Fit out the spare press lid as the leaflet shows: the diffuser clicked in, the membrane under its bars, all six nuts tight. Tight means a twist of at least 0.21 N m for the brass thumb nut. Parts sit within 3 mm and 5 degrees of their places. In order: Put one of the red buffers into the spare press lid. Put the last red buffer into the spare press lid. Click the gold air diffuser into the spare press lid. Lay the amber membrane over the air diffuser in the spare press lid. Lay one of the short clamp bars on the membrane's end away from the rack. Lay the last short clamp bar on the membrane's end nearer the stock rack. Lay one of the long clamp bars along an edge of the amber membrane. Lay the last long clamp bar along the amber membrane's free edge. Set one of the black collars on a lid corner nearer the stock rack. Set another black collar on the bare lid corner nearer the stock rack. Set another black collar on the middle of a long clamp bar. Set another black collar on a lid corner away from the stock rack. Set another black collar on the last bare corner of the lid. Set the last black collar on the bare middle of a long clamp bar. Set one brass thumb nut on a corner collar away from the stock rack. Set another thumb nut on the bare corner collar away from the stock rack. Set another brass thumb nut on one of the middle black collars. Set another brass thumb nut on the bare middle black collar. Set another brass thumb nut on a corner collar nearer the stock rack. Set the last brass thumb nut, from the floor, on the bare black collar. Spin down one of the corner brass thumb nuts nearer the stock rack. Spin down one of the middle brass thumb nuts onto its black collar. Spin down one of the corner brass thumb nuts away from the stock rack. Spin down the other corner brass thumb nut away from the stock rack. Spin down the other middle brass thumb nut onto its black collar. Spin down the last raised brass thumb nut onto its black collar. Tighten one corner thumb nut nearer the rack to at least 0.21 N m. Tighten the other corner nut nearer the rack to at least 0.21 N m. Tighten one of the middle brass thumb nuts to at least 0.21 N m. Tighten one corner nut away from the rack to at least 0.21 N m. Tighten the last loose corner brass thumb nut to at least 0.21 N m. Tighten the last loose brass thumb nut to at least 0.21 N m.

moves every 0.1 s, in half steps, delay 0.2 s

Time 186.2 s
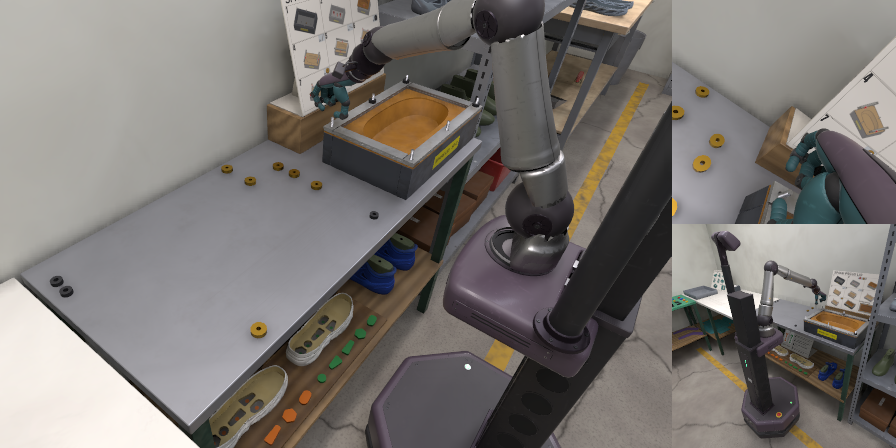C540 R501635513498600502423497563019t517523606i517571608m506543574r490541566l478540559e565546428

R403524420500472500500
R401530421497472500500
R401532424500472500500
R402534426500472500500
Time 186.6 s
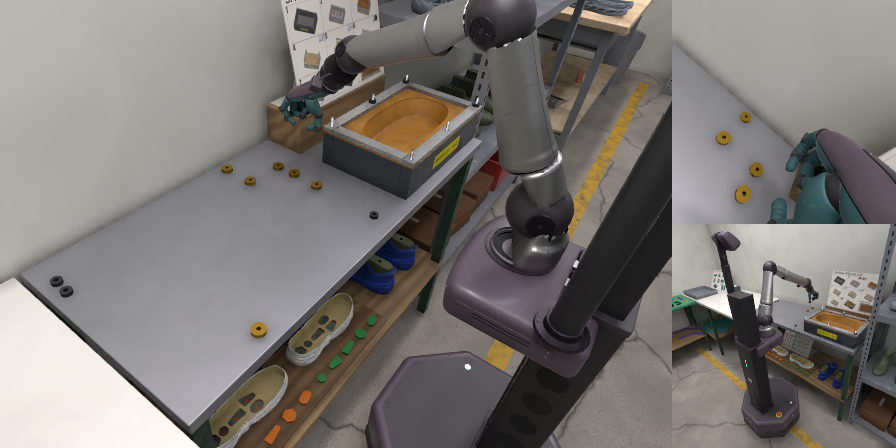C540 R484638498499600502413498548019t517523606i517571608m506543574r490540566l478540559e561548426

R401534424500472500500
R402534426498472501500
R402534426498470501500e443542501
R402532426498470501500
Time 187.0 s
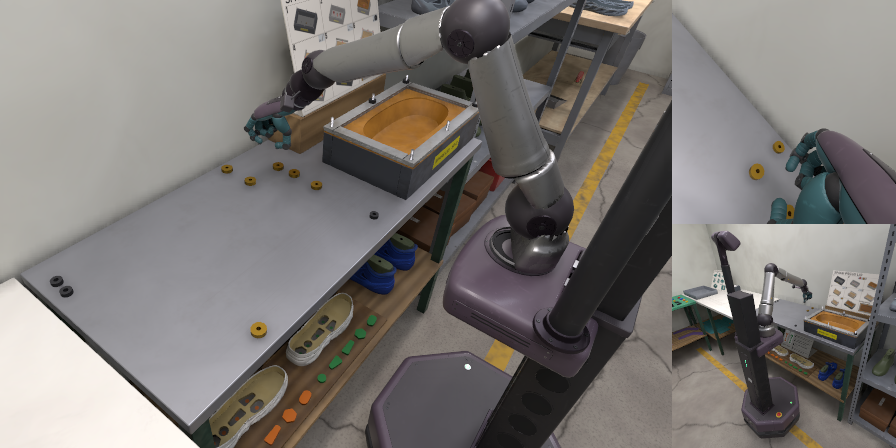C540 R466644485499600502405499533019t517523606i517571608m506543574r490540566l478540559e553553426

R401532424500470500500
R401532424500472500500
R401534424500472500500
R402534426497472500500
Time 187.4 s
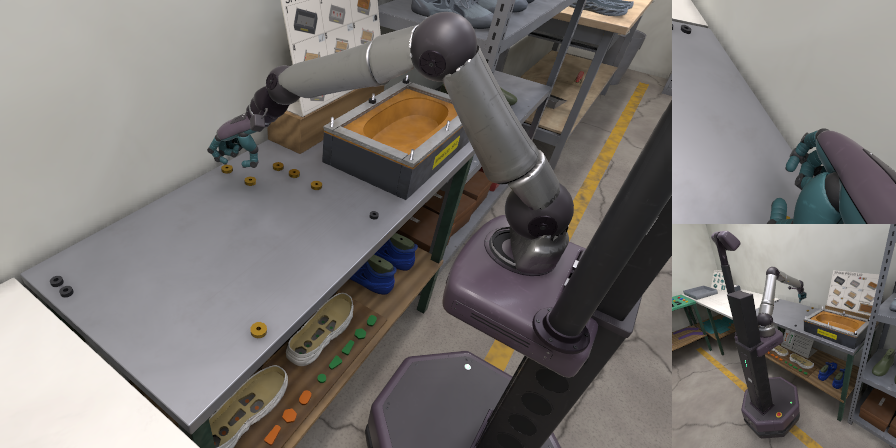C540 R447650471499600501401499515019t517523606i517571608m506543574r490540566l478540559e542561426

R404532427498472501500
R408532429498474501500
R419528435500476500500
R435524448500480500500
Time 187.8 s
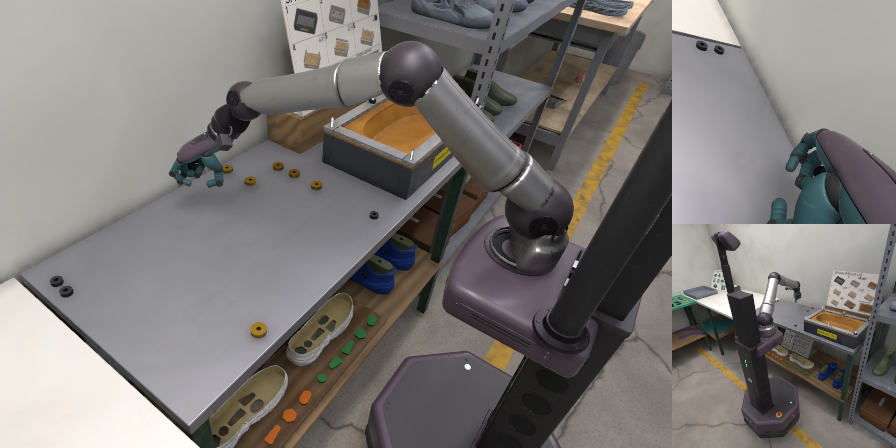C540 R429657458500600500400500497019t517523606i517571608m506543574r490540566l478540559e531572426

R463514469
R486506486
hold
hold
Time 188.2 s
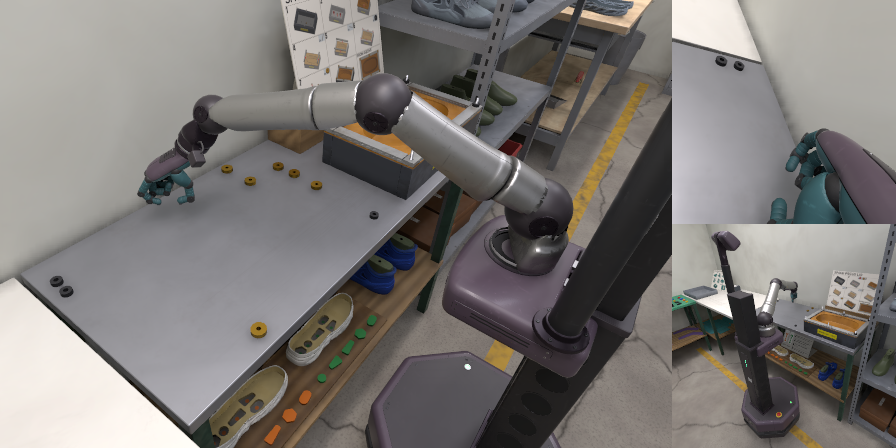C540 R417662448501600500401501485019t517523606i517571608m506543574r490540566l478540559e523585427

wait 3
R503496503
hold
R503496503
hold
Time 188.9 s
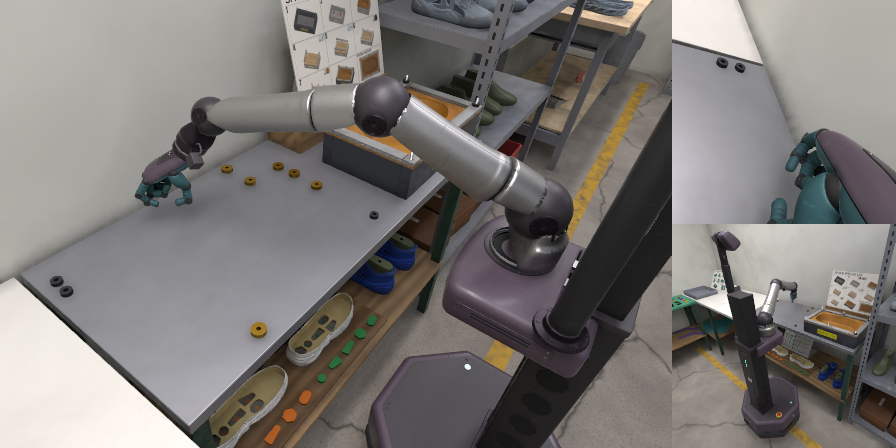C540 R416662448500600500401500485019t517523606i517571608m506543574r490540566l478540559e523585427

hold
B500503500
B500512500
B501524500
B501537501
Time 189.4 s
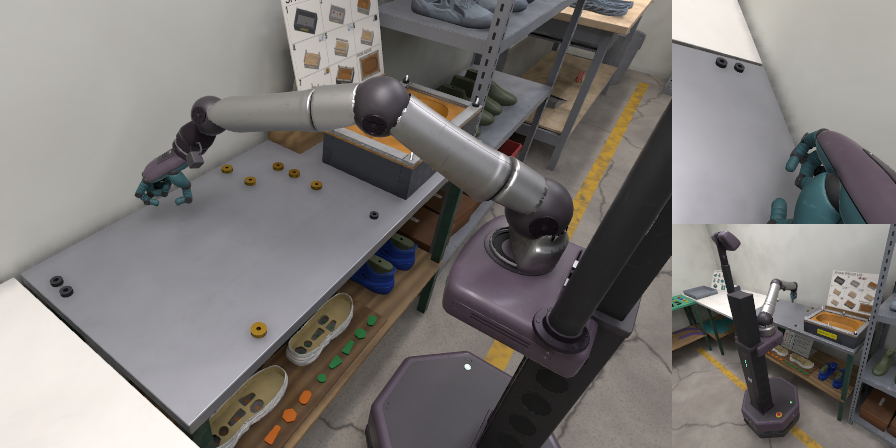C540 R416661448500600500401500485019t517523606i517571608m506543574r490540566l478540559e523585426

B501547501
B501555501
B501559501
B501560501
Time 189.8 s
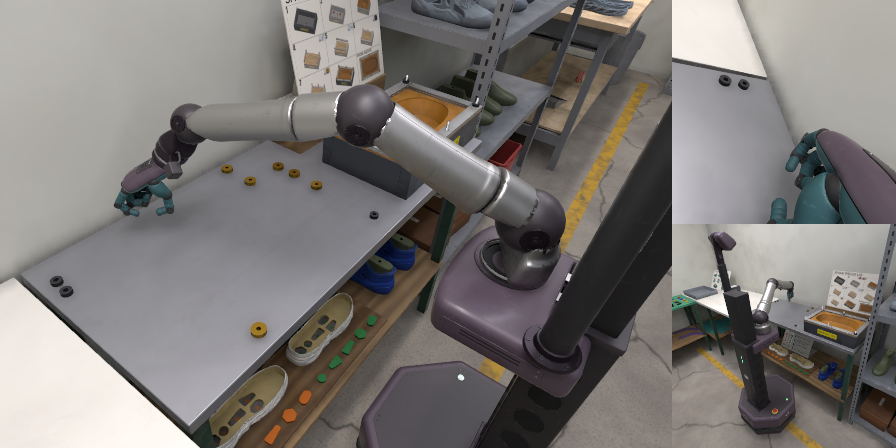C540 R407661436500600500401500484019t517523606i517571608m506543574r490540566l478540559e514586415

B501559500
B501556500
B501549501
B501540501
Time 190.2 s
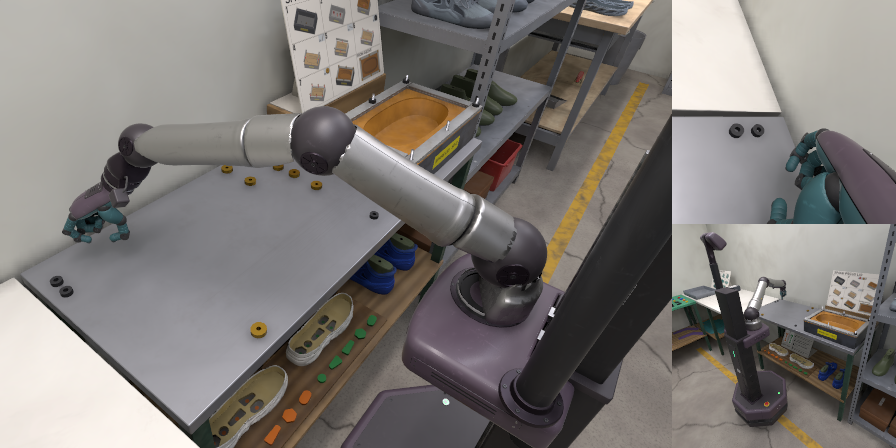C540 R391662414500600500401500484019t517523606i517571608m506543574r490540566l478540559e498586393

B501529501
B500517500
hold
hold
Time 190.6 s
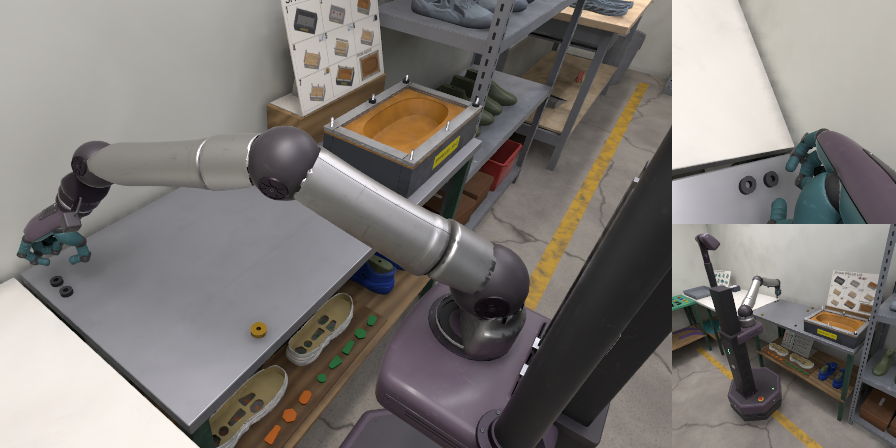C540 R380662399500600500401500484019t517523606i517571608m506543574r490540566l478540559e487585379

hold
hold
hold
hold
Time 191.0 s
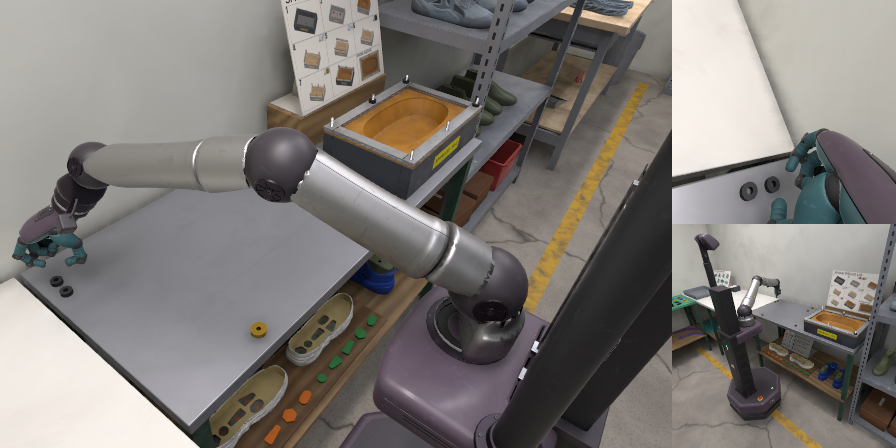C540 R380661399500600500401500484019t517523606i517571608m506543574r490540566l478540559e487585378

hold
R495486510
R486478517
R481490521
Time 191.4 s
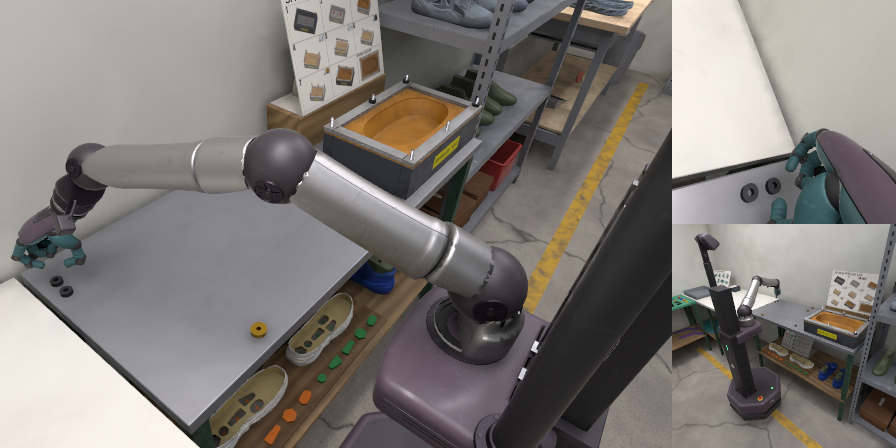C540 R379661398500600500401500484019t517523606i517571608m506543574r490540566l478540559e486585377

R483510517
R491514511
R497508505
hold
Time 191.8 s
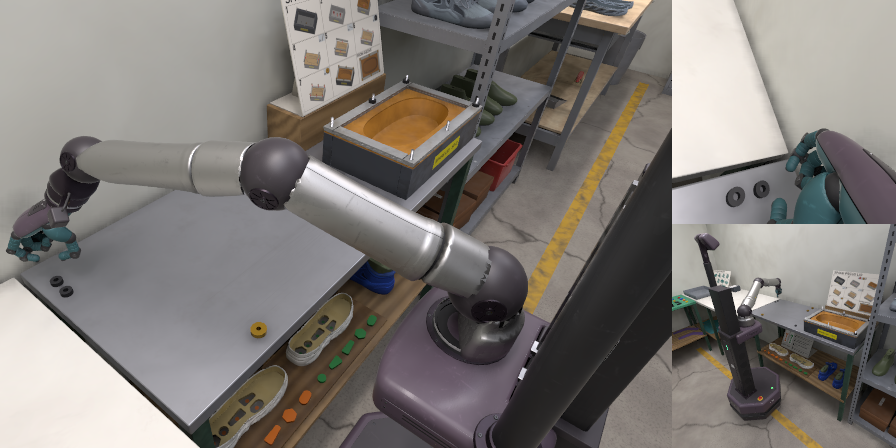C540 R376661401501600500401501484019t517523606i517571608m506543574r490540566l478540559e485590380

hold
R502518496
R500536494
R500554494
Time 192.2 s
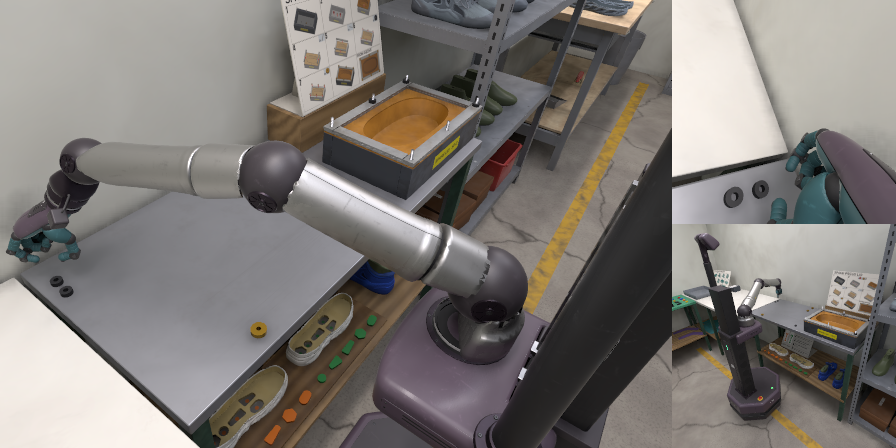C540 R375662402500600500401500484019t517523606i517571608m506543574r490540566l478540559e484592380

R499558496t500505500i500495500
R502552499
R503540497i500495500
R503522500i501495500
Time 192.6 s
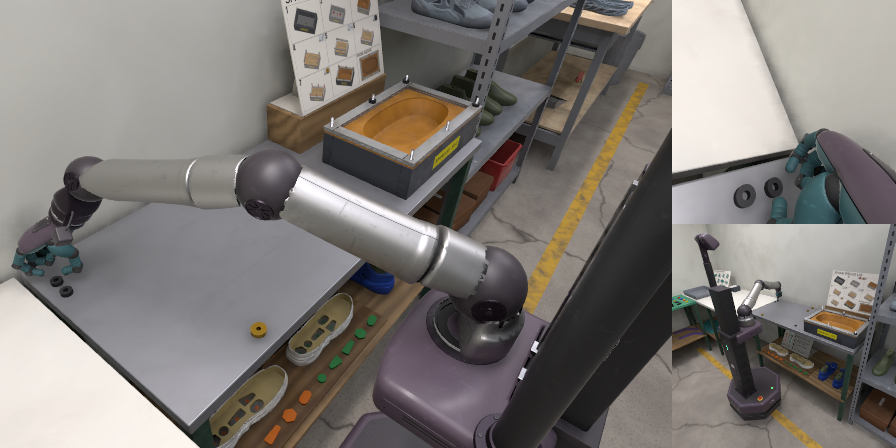C540 R375671401501600500401501484015t517525607i517568608m506543574r490540566l478540559e483595380

Rt501502500i501495500
Ri501495500
Rt500499500i500499500
Rt499501499i500498499m500500499r500500499
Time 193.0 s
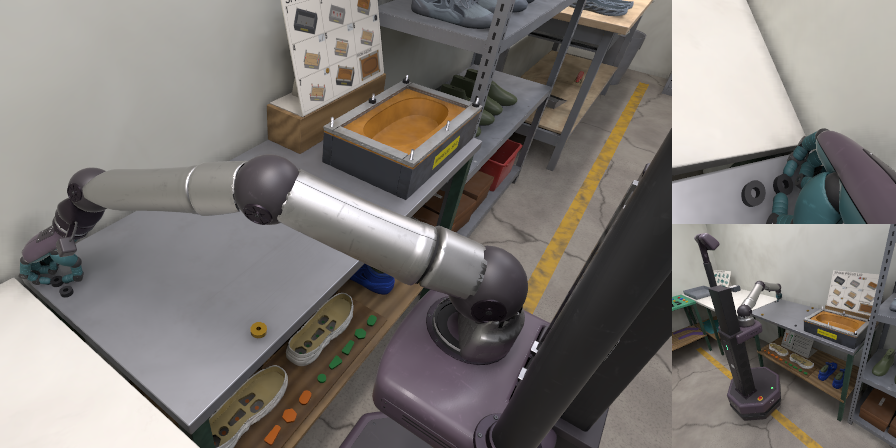C540 R375675401500600500401500484010t518528607i518562608m506543574r490540566l478540559e482598381

Rt499503498i500497498m500500497r500500497l501500497
Rt500505498i500496498
R504494502m500500497r500500497
R510470505t501503499i501496499m500500497r500500497l500500498
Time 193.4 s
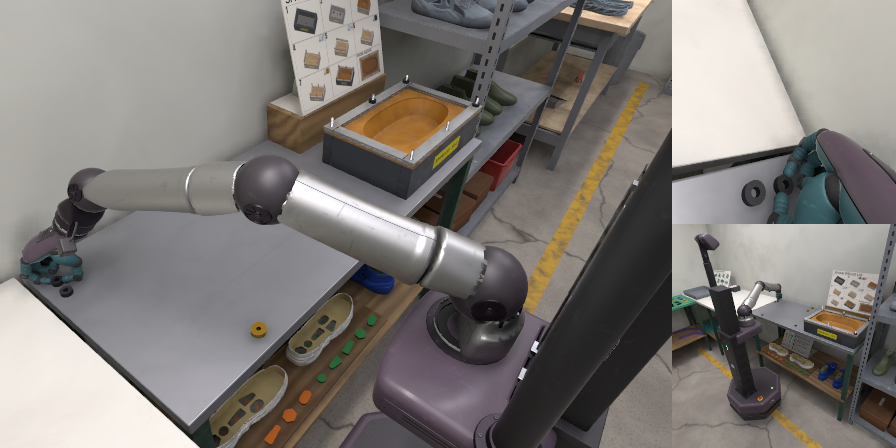C540 R375675401500600500401500484008t517529606i518561607m506544572r490540564l479540557e482598381

R517446514500502500500m500500497l500500498
R542438537500506500500m500500497r500500497l500500498
R567448564500508500500
R586460582500510500500m500500497r500501498l500501498e546420524
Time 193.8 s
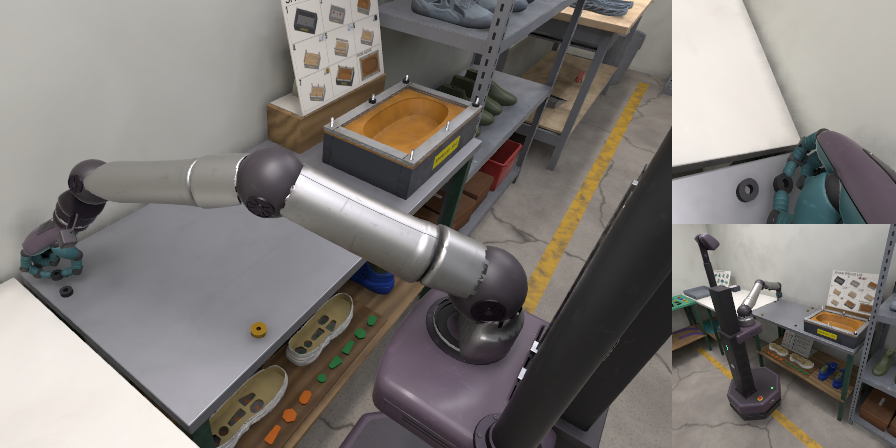C540 R376670402500600500401500485007t518530606i518562608m507544568r490540561l479540555e483595381

R594466588500510500500e549426527
R595468590500510500500
R595468590500510500500m500501499r500501499
R596470591500510500500
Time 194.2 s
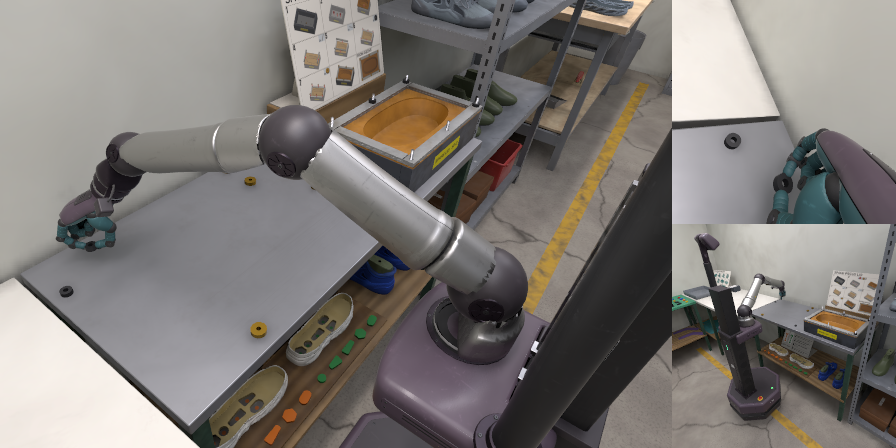C540 R391663416500600500400500491007t518531606i518562608m507544565r490540558l478541553e491580385

R595470590500510500500
R595470590499512498500r499501499
R593470591499512498500e546464526
R593470591500510500500e543468526
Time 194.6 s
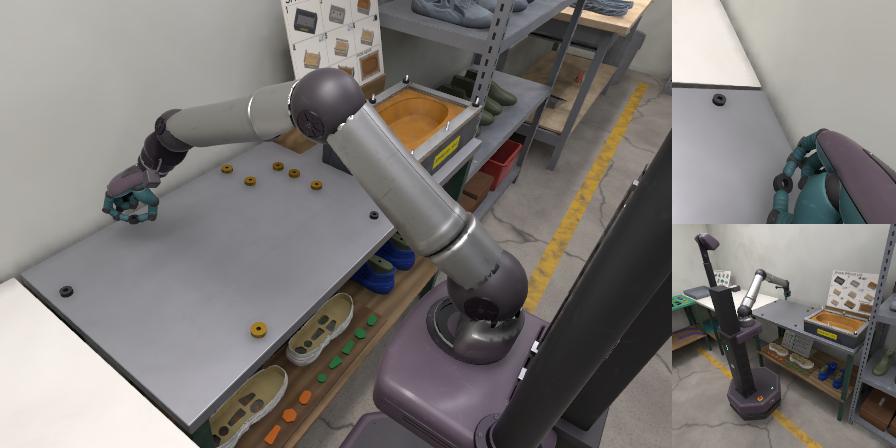C540 R407658432500600500400500497008t518531606i518562608m507545564r490541558l478541552e501570391

R595470590500510500500e543472526
R595470590502510499500
R595470590499512498500
R595472590499512498500
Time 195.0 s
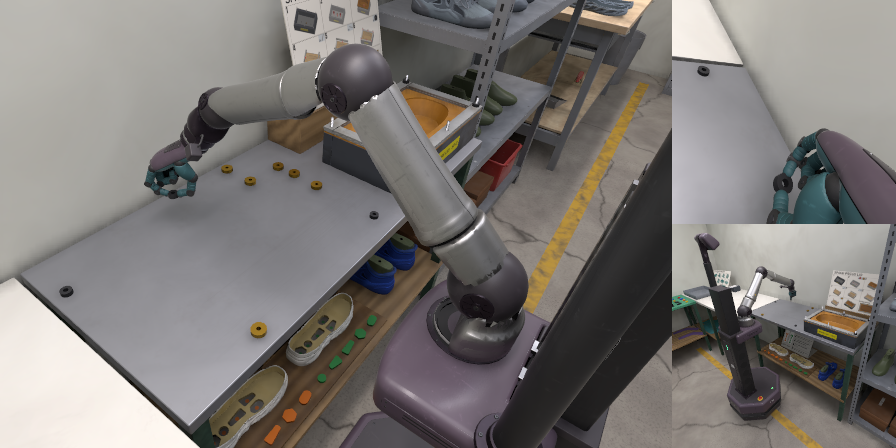C540 R424653448500600500400500504008t518531606i518562608m507545564r490542557l478541552e509563396

R595472590500510500500
R597472589500510500500
R597472589500510500500
R597472589500512500500
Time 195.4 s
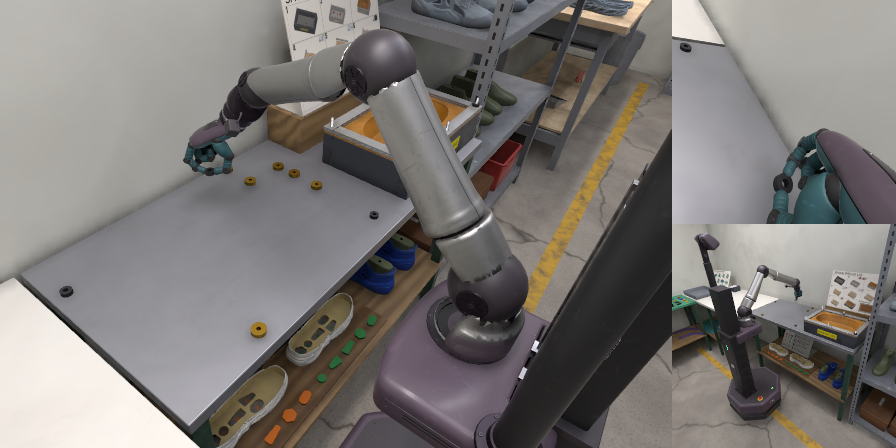C540 R440648464500600500401500511008t518531606i518562608m507545564r490542557l478541552e517560401

R597474589502512499500e529500528
R598476587502510499500e526502528
R600476586500510500500
R600476586500510500500
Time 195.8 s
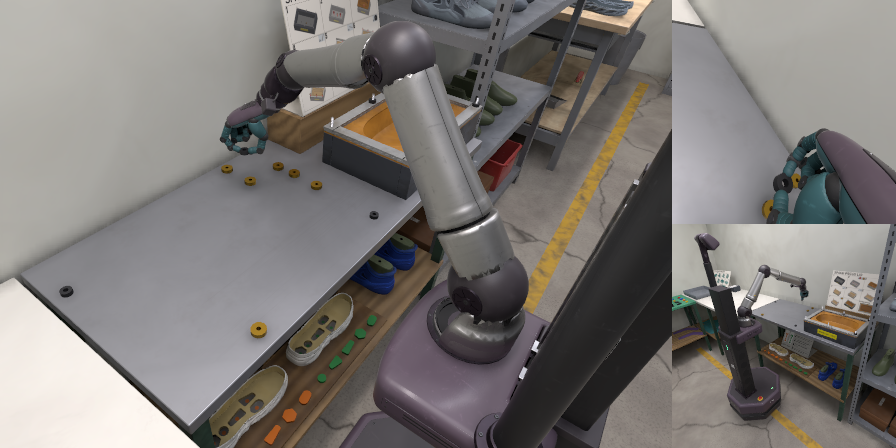C540 R457643480500600500402500518008t518531606i518562608m507545564r490542557l478541552e524558407

R600476586500512500500
R597476586500512500500t499501499i500495497
R597474586500512500500
R597474586500510500500
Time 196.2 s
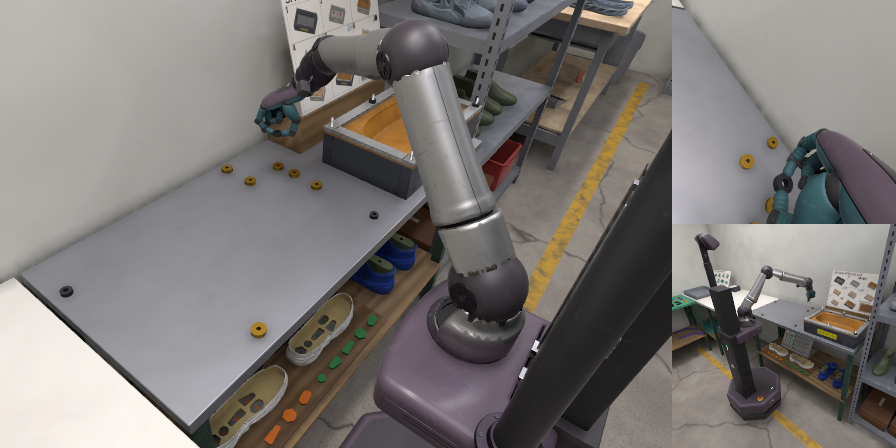C540 R474639495500600500403500524008t518531606i518562608m507545564r490542557l478541552e530559413

R598476584500510500500
R598476584500510500500e527534550
R596478581500510500500
R580484569500510500500
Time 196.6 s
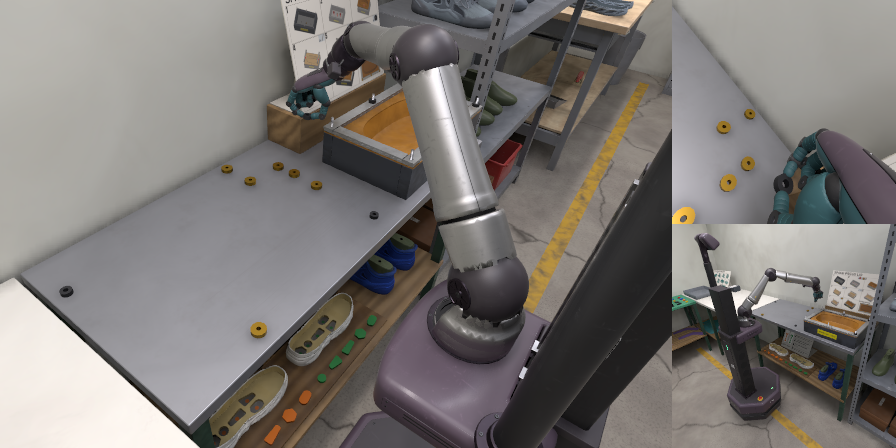C540 R491635511500600500405500530008t517530606i518562608m507545564r490542557l478541552e536563421

R564494553
R539498530
R519500513
hold
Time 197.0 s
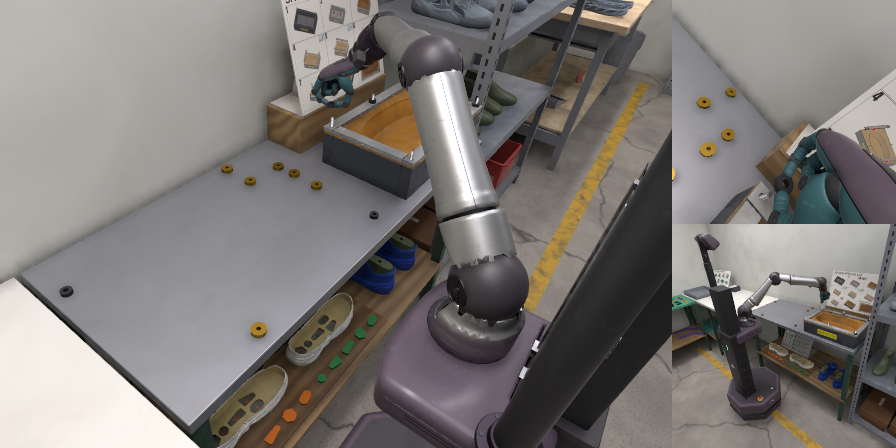C540 R505633523500600500406500535008t517530606i518562608m507545564r490542557l478541552e541569429

hold
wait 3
R499498496
hold
R499498496
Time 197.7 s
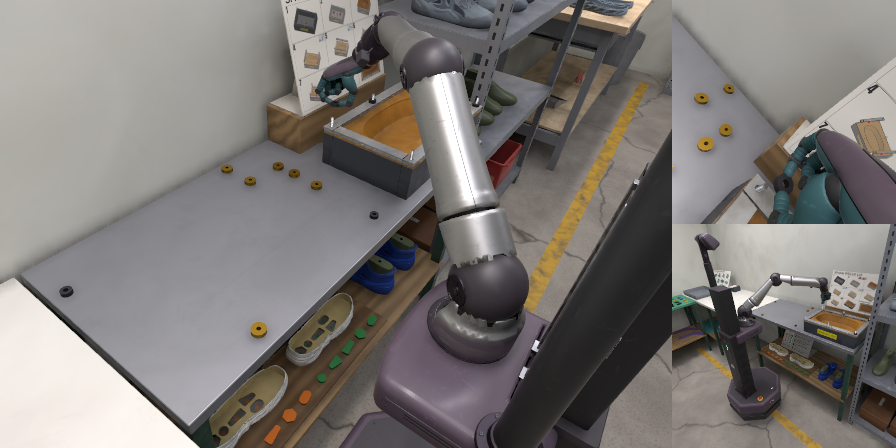C540 R506633524500600500406500535008t517530606i518562608m507545564r490542557l478541552e542570431

hold
hold
R496512495
R495528494
R494536492
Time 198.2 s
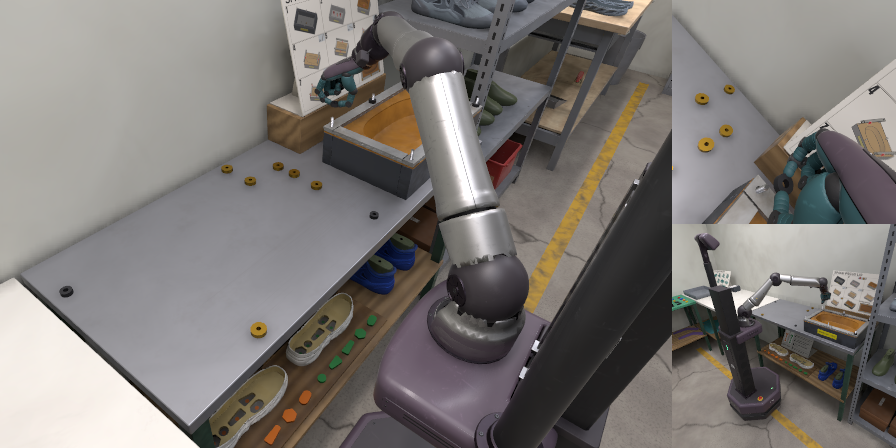C540 R506633524500600500406500535008t517530606i518562608m507545564r490542557l478541552e542570430

R498534494500502500500
R499522496
hold
hold
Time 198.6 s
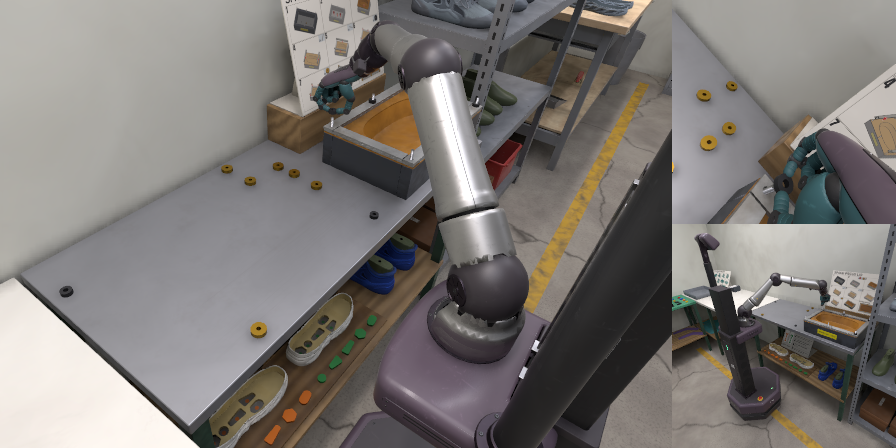C540 R505639523500600500407500535008t517530606i518562608m507545564r490542557l478541552e541570430

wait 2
R502500499
R500502500
R500506500
R502508499
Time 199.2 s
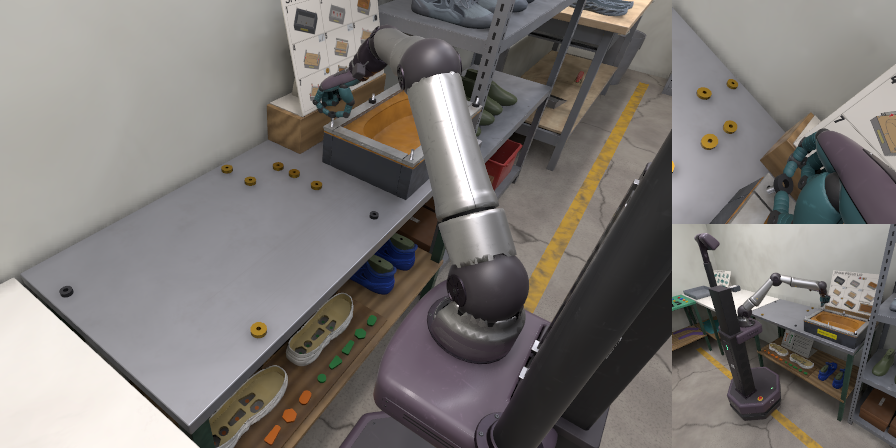C540 R505640523500600500407500536008t517530606i518562608m507545564r490542557l478541552e541571430

R502510499
R500512497
R500512497
R500512497
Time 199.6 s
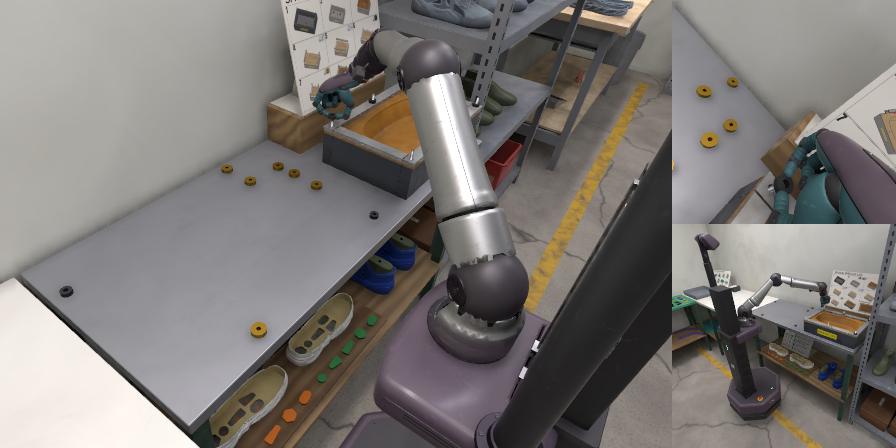C540 R505642523500600500407500536008t517530606i518562607m507545564r490542557l478541552e541571431

R502510499
R502512499
R502512499
R500512497
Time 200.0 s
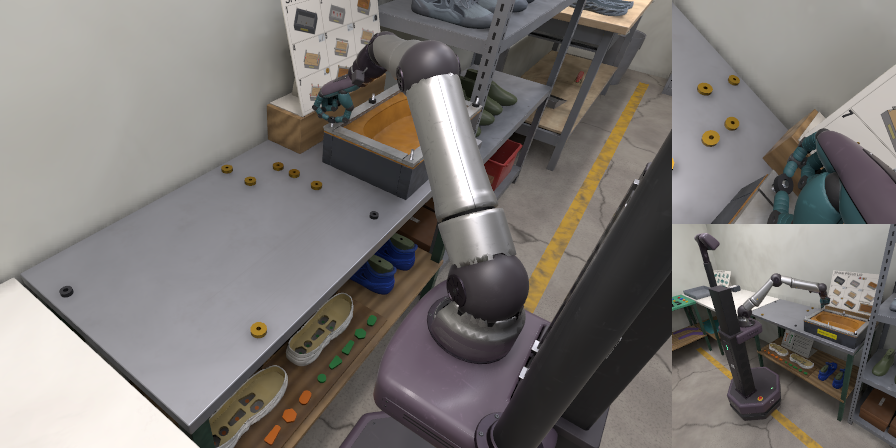C540 R505644523500600500407500536008t517530606i518562607m507545564r490542557l478541552e541572431

R500512497
R500510497
R502506499
R502502499
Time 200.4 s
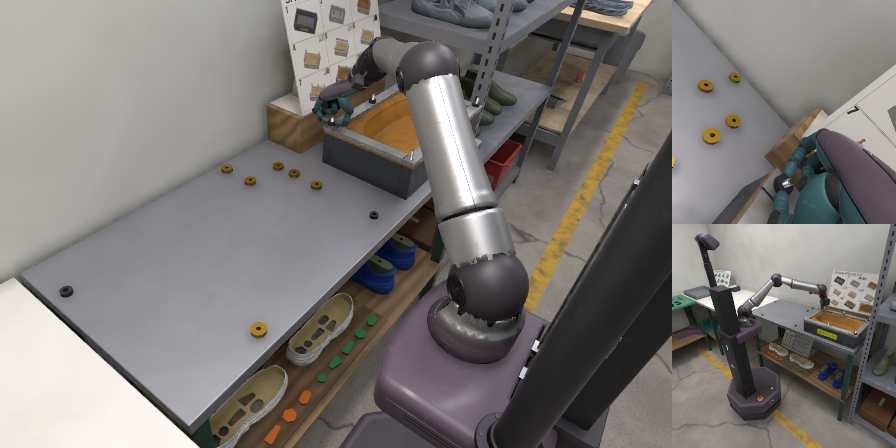C540 R505647523500600500407500536008t517530606i518562607m507545564r490542557l478541552e541572432

hold
hold
Ri500498499
R500498497t500500501i500499500
R500496497t500498500i500502500
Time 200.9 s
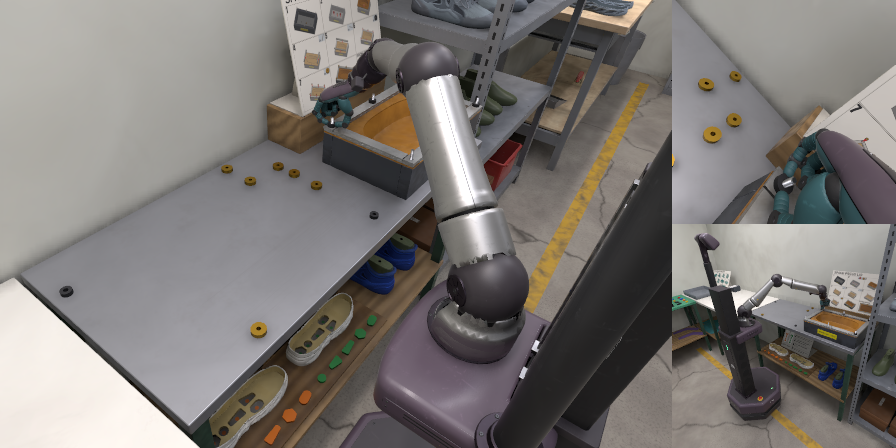C540 R505648523500600500407500536008t517530606i518562607m507545564r490542557l478541552e541573432

R499492496t500499500i500501500
R492472488500498500500t500497500i500502500
R479452476t499495501i499505500r500500501
R453456448500494500500t499493500i499507500m500499505r500500502l500500502
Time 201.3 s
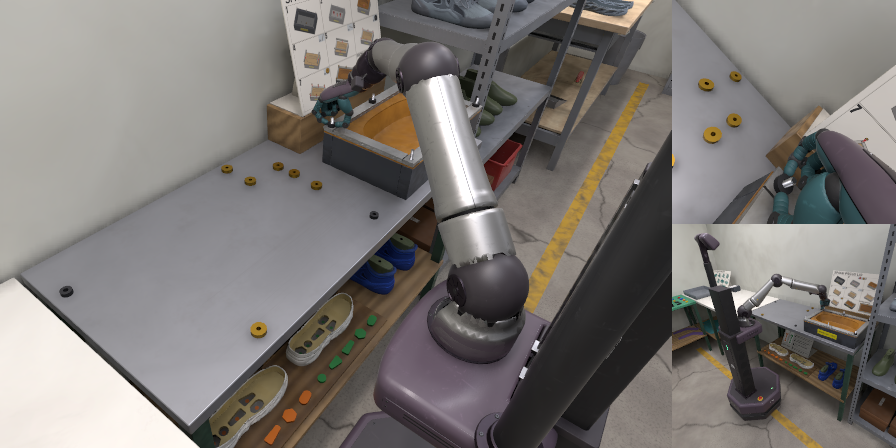C540 R505647523500600500407500536010t517529607i518563608m507545564r490542557l478541552e541572432

R427478423500490500500t500497499m500500506r500499506l501497503e467458446
R410498406500488500500m500500506l501499505e462458440
R406504402500488500500m500500505r500500504e462462440
R406506399500488500500r500500502l500500503
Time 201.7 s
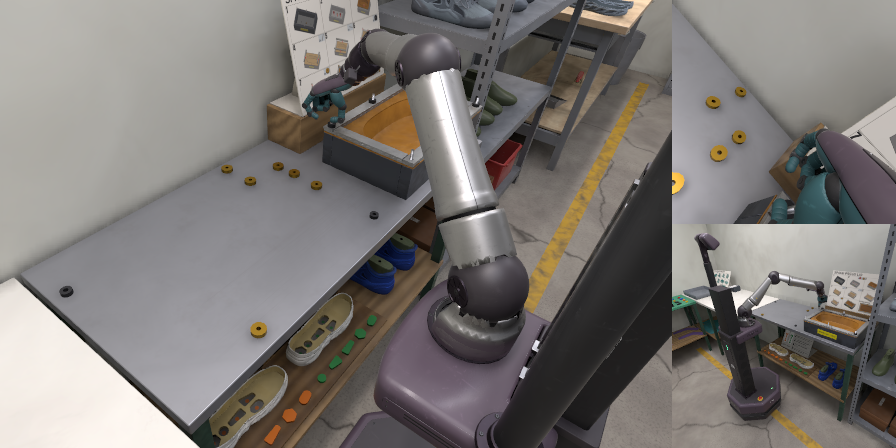C540 R498641516500600500406500533019t516522607i517570608m507544569r490541560l478540554e538567426

R406506399500488500500r500500502l500500502
R404506400500488500500m500500501
R404506400500488500500
R404508400500488500500r500499501
